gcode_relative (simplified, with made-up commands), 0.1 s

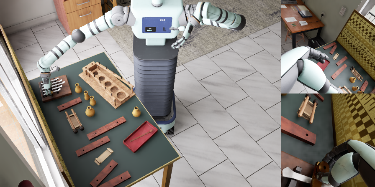R 368 -705 69, 0 -1 -100, 100 4 0, 20, tips 12 22 104, 18 55 106, 3 54 104. L 424 61 585, -16 -86 -49, -91 -7 40, 81, tips 13 10 103, 18 -89 104, 3 -89 105. Base. Camera 1551 -84 1535, -62 -1 -78, -1 100 -1

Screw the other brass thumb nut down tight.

T1 G91 G1 X-0.2 Y-0.7 Z-0.1 A0.0 B0.0 C-5.2 S5.1
